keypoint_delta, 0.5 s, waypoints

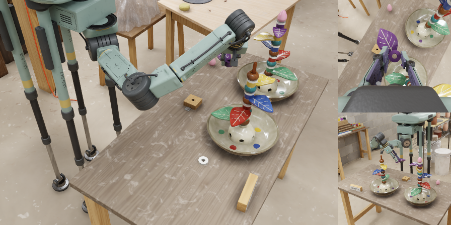R 225 713 1094, 4 84 54, 100 0 -8, 31. Base. Camera 998, 0 67 74, 100 0 0

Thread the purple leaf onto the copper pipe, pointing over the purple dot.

R528410427533497506512498493
